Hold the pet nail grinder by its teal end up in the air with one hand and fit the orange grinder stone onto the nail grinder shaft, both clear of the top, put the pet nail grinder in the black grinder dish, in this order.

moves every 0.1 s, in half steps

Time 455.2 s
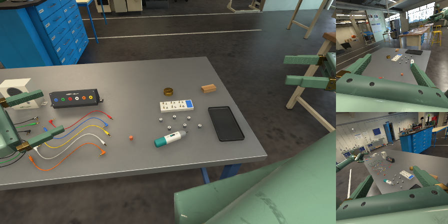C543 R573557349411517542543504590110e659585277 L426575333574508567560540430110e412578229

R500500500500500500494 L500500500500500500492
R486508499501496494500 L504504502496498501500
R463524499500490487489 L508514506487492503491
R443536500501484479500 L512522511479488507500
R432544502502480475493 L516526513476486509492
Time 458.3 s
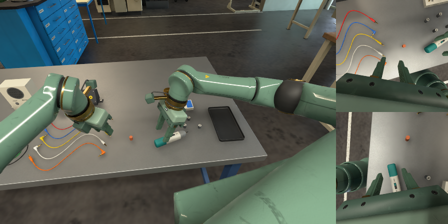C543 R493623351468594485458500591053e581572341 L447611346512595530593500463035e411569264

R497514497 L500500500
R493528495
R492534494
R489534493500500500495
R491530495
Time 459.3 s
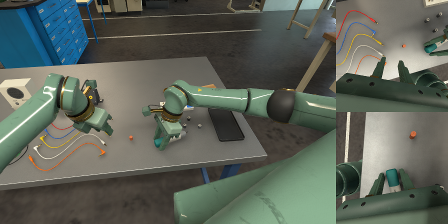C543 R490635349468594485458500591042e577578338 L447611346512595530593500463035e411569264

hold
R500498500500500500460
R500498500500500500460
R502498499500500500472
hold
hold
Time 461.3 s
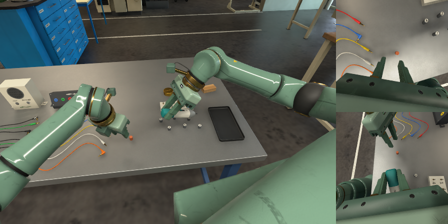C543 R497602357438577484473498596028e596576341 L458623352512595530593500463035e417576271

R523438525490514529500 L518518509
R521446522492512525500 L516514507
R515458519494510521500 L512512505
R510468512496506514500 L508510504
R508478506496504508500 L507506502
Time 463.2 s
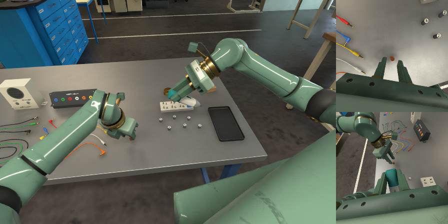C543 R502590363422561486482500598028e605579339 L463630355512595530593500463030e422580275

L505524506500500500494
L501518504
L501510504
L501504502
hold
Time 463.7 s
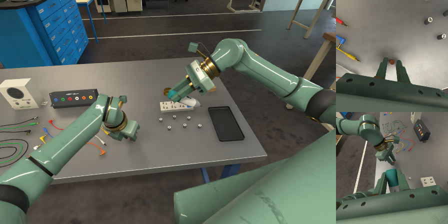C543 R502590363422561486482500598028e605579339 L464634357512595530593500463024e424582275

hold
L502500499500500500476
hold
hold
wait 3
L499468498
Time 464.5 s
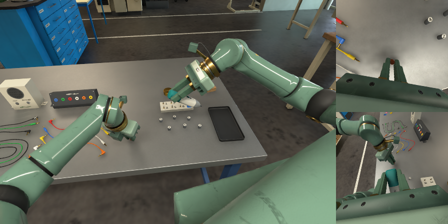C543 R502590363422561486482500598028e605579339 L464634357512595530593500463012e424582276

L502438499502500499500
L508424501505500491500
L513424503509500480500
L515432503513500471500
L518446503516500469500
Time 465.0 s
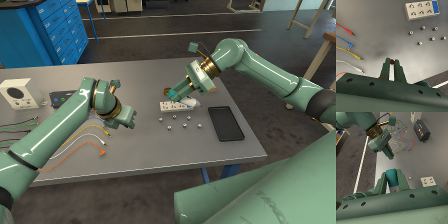C543 R502590363422561486482500598028e605579339 L466615357524590536592490463012e420578274

L520450502517500468500
L520450502516500466500
L517450502516500466500
L517450502516500466500
L518450503516500469500
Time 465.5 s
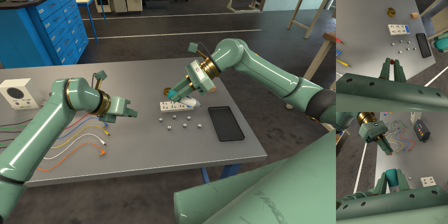C543 R502590363422561486482500598028e605579339 L471602358550572548586468460012e419582266

L518450503516500469500
L517450502516500466500
L516450500516500466500
L516448500517500468500
L518448500517500468500
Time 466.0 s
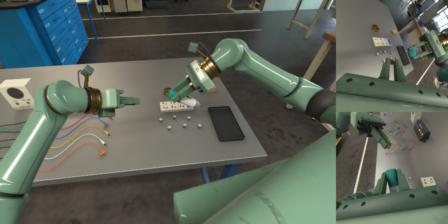C543 R502590363422561486482500598028e605579339 L476588358568546557573449454012e422588261

L516450500516500469500
L514450501516500469500
L511458501514500473500e530530499
L510464500511500478500e528528500
L509474498509500482500e521520501
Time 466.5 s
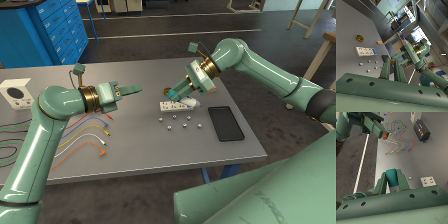C543 R502590363422561486482500598028e605579339 L479576358577520561558439447012e428596260

L506482498505500488500e513512500
L502490499502500493500
hold
L502498499
hold
hold
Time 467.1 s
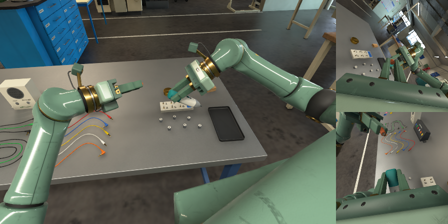C543 R502590363422561486482500598028e605579339 L479573358578514561554436445012e430597260

hold
R503506503498502491500 L502500499497498500500
R504516507498504481500 L502500499494496502500
R505524512496504473500 L502502499491496502500
R506528513494504471500 L503500497491496502500
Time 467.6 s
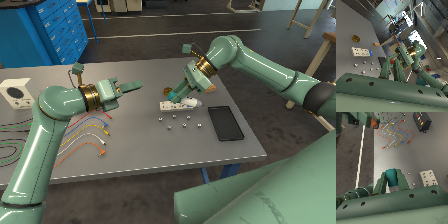C543 R503594365432572486485505599028e603575341 L480574358576517562556434450012e429597260

R507530515495504468500 L503502497488494502500
R508528516496504467500 L503502497487494503500
R509528514495504468500e462470513 L503502497487494503500
R509528514495506468500 L504502499485494504500
R509526514496506470500 L506500498485492504500
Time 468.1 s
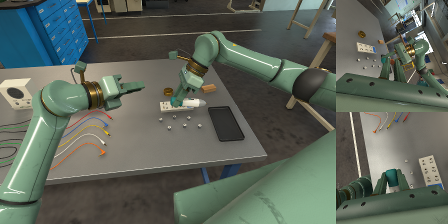C543 R505602369455588484492514599028e594567345 L481574358572528564561431462012e427594261

R509522514496508473500 L503502497487492503500
R505512506489522480500 L505502496487492503500
R501502502483540486500 L505500496485492504500
R502498499477558488500 L505502496484492503500
R502498499471572487500 L503502497486494501500
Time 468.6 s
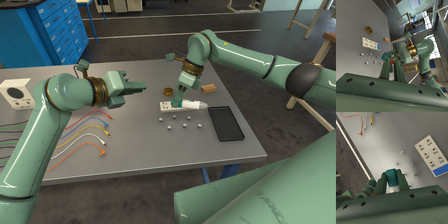C543 R506605371464592483531529591028e589564346 L482575357566538565565428476012e425591263

R502498499469578487500 L503502497487494503500
R500498497467578486500e492518494 L503502497485492504500
R500498500469578484500 L503500495485492504500
R500500500469578484500 L503500495487494503500
R500498497470578486500 L503502497487494503500
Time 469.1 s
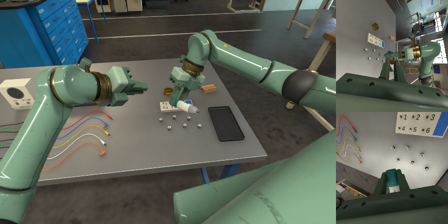C543 R506605371464592483585540534028e587568344 L482576357560549563569428490012e423588266

R500498497469578484500 L503502497487492503500
R502498499467578486500 L503500495487494503500
R500498500467580486500 L502500496490494503500
R500498500469578487500e499504498 L503502497491496502500
R502500499467578486500e503498500 L503500497493496501500
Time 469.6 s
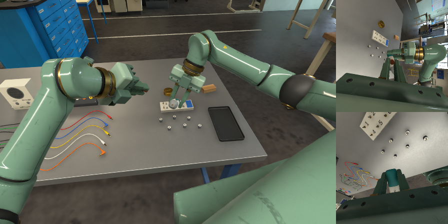C543 R506605371464592483586526456028e586570343 L483577356555556561571429501012e422585269

R502498499469578484500 L503500497493496501500
R500498497469576484500e500498500 L503500497494498502500
R499498498471568487500 L502500496494498502500
R500498500477556491500e504494502 L502500499
R502498499488532495500 L504502502
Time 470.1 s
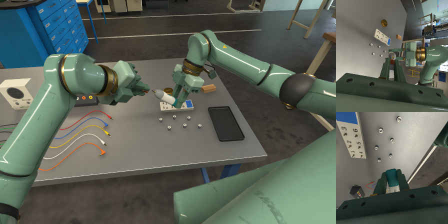C543 R506605371464592483547502412028e586570343 L483577356553560560571430506012e422583271

R502498499496510498500 L507504502500500500500
L506504501
L504502499
hold
L502500499
hold
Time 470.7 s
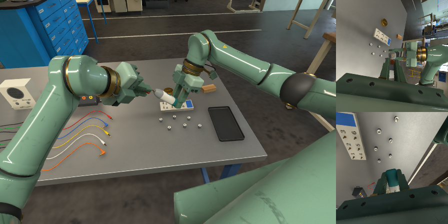C543 R506605371464592483543500410028e586569343 L485578356553560560571430506012e422583272

hold
hold
R502498499500502500500 L501498507
L501496517
L501496520
R500498500 L501498514500498500500
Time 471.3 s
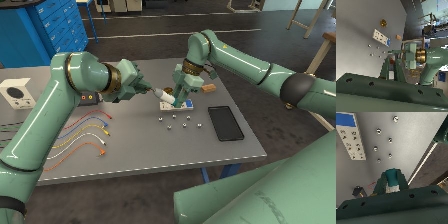C543 R506605371464592483542500409028e586570343 L485578359553560560571430506012e423583274

L502502506
L504502502
L506504501
L506504501
L504504502
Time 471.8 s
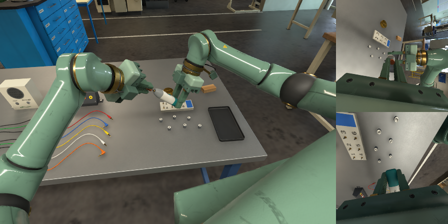C543 R506605371464592483542500409028e586569343 L486579361553560560571430507012e424584275

L503502500
L504502499
L506504501
L506504501
hold
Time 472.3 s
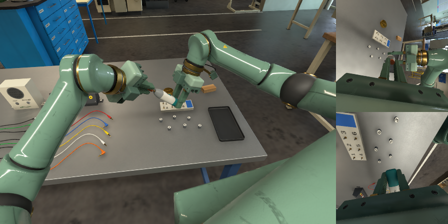C543 R506605371464592483542500409028e586570343 L486579361553560560571430507012e425584275

hold
hold
L506504501
L507506502
L510508502
L510510502
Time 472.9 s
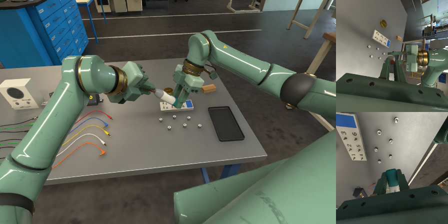C543 R506605371464592483542500409028e586570343 L487580362553560560571430507012e426584275

L513512503
L514512504
L514512504
L513512503
R493492495500498503500
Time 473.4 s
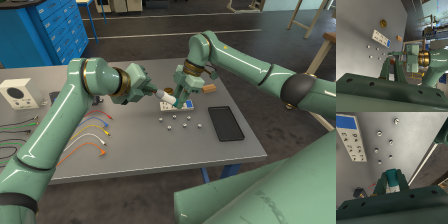C543 R507606371465592483542500409028e587570343 L488582362552560561572430507012e427585276

hold
L503502497
L499496496
L496492495
L493490495
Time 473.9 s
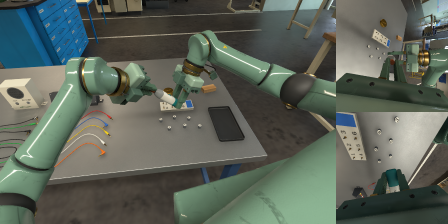C543 R506605371464592483543500410028e586570343 L488581362553560560571430507012e426585276

hold
hold
hold
L502498499
hold
hold
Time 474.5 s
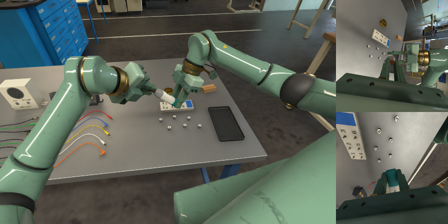C543 R505605371464592483543500410028e586570343 L488581362553560560571430507012e426585276

L499498498
L502498499
hold
L500498497
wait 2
L499498498500500500522
hold
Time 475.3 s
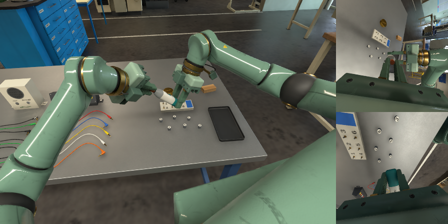C543 R506605371464592483543500410028e586570343 L488581362553560560571430507026e426585276

hold
hold
R508504501 L489488493
R522514508504496499500 L469466484
R533518512507488496500 L455450477
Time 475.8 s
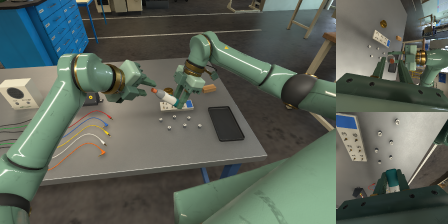C543 R507606371464592483543500410028e588570343 L486579361553560560571430507034e423583274

R536514512511482494500 L450444474
R539510512514476491500 L451446475
R543510514516472492500 L452448477
R544510516516472492500 L461456481
R544508516518472490500 L472466484
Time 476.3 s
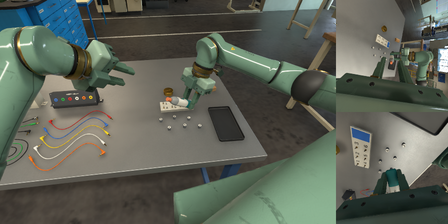C543 R517610375473596488561508421028e594568345 L472565355552560560571430507034e415574270

R544508516518470490500 L482478491
R544510516518470490500 L493492495
R544510516518472490500
R544510516518472490500
R545508517518470490500
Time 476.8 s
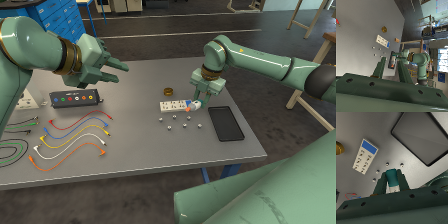C543 R531613380485599500583513446028e603564346 L469561353553560560571430507034e414572269

R542508517518470490500
R542508517518472490500
R542508517518472490500
R542508517516472492500
R542508517515472490500
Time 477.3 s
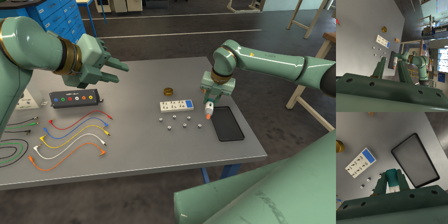C543 R542616385492599513595512473028e612562345 L469561353553560560571430507034e414572269

R542508517518470490500
R542508517518470490500
R541512515518472490500
R537516516518472490500
R529528513514476491500
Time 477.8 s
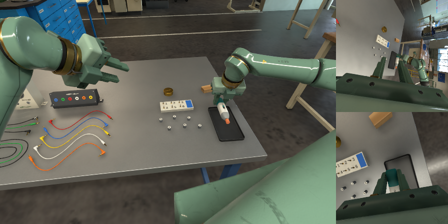C543 R554620390495596528600504502028e621561343 L469561353553560560571430507034e414572269

R516544507511482494500
R508548504509486495500
R503538500506490498500
R500522500
hold
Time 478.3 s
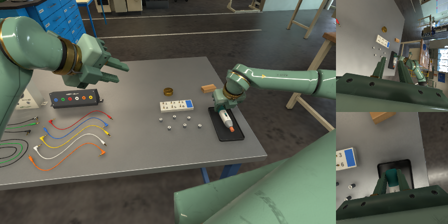C543 R556630391495594534599500514028e623566341 L469561353553560560571430507034e414572269

R500500500502500499500
hold
hold
R502500499
R503502497
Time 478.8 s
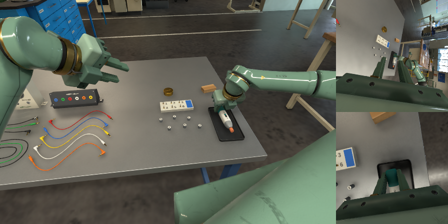C543 R556630391495594535599500514028e622566341 L469561353553560560571430507034e414572269

R503506497
R503506497
R503506497
R503506497
R503506497
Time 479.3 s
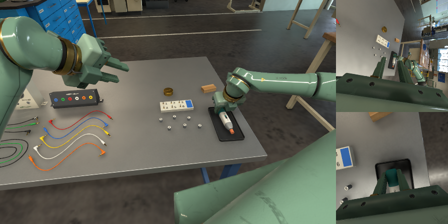C543 R557632391495594535599500514028e623567340 L469561353553560560571430507034e414572269

R502504499
R500504497
R499502498
R499502498
R500504500
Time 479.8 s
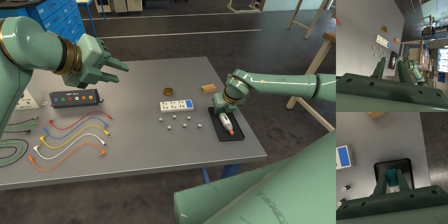C543 R557634391496594535599500514028e623568340 L469561353553560560571430507034e414572269

R500498500
R502498499
hold
hold
hold
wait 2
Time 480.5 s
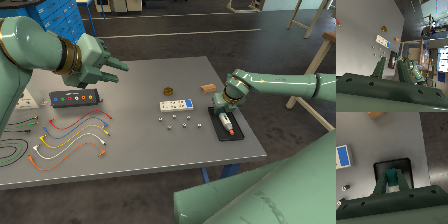C543 R557634390496594535599500514028e623568340 L469561353553560560571430507034e414572269

R500500500500500500517
hold
hold
hold
R500498497
R501480492
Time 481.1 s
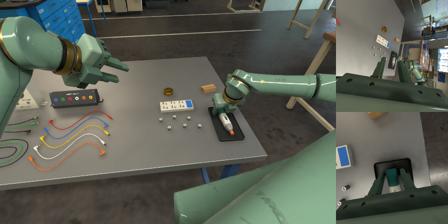C543 R557634390496594534599500514045e623568340 L469561353553560560571430507034e414572269

R503460485
R505442478
R504434473
R503428472
R504430473
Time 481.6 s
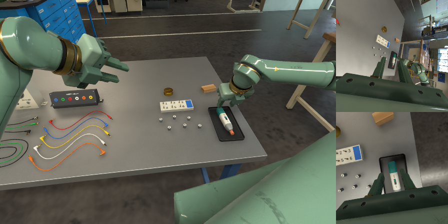C543 R558617384495594535599500514045e628560340 L469561353553560560571430507034e414572269

R505438478
R503450482
R501472489
hold
hold
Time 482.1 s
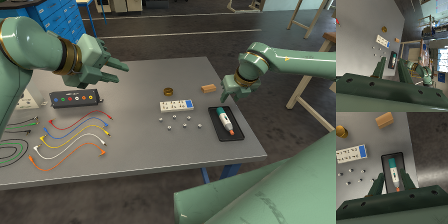C543 R558608381495594535599500514045e630555341 L469561353553560560571430507034e414572269

hold
hold
hold
hold
hold
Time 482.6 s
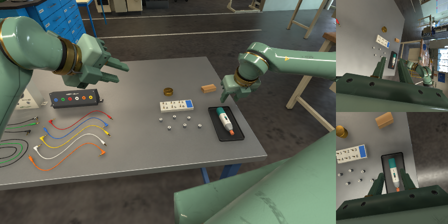C543 R558608381496594534599500514045e630555341 L469561353553560560571430507034e414572269

hold
hold
